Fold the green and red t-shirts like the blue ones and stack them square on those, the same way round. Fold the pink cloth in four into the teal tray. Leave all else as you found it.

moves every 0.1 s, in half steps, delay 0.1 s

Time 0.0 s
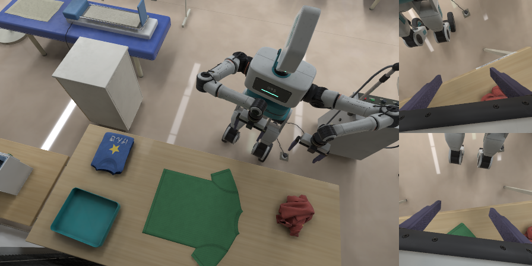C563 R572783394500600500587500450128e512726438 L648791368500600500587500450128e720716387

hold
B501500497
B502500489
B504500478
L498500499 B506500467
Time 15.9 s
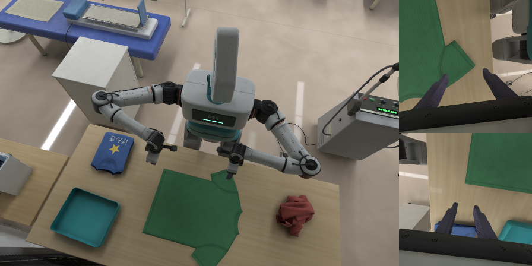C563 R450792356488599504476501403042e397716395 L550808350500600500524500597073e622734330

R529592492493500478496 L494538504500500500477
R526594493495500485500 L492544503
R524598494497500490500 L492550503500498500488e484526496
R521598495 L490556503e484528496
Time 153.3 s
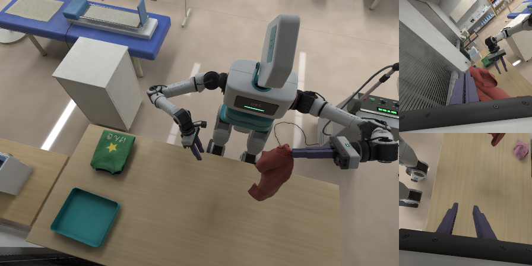C563 R509778359535588467475474407040e447753436 L584678324404526505520557580003e690708362

hold
hold
hold
hold
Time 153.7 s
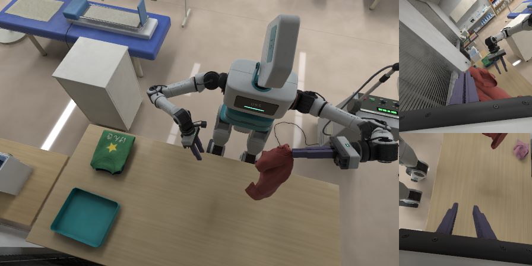C563 R509778359535588467475474407040e447753436 L584678324404526505520557580003e690708362

hold
hold
hold
hold
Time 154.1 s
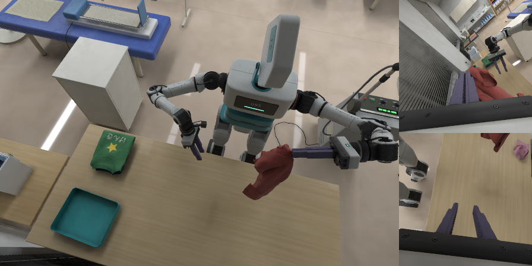C563 R509778359535588467475474407040e447753436 L584678324404526505520557580003e690708362

hold
hold
hold
hold
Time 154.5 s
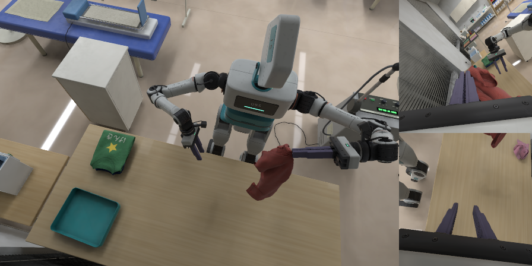C563 R509778359535588467475474407040e447753436 L584678324404526505520557580003e690708362

hold
hold
hold
hold
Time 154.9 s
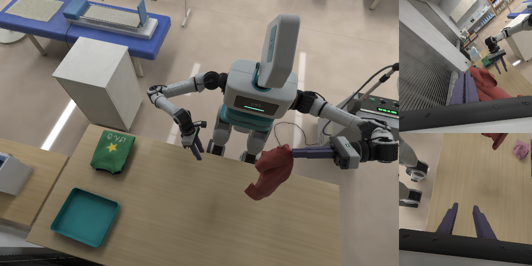C563 R509778359535588467475474407040e447753436 L584678324404526505520557580003e690708362

hold
hold
hold
hold
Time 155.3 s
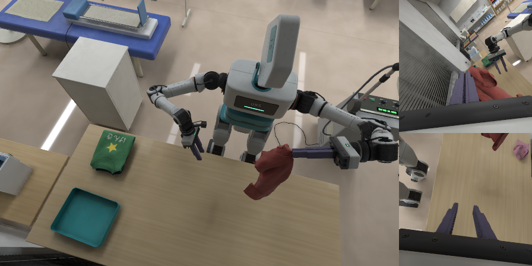C563 R509778359535588467475474407040e447753436 L584678324404526505520557580003e690708362

hold
hold
hold
hold
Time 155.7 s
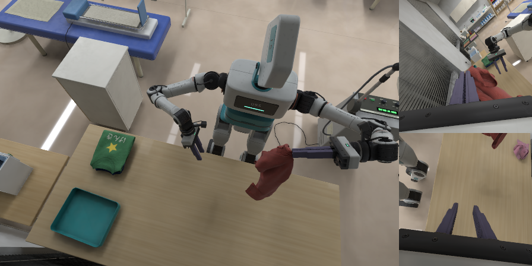C563 R509778359535588467475474407040e447753436 L584678324404526505520557580003e690708362

hold
hold
hold
hold
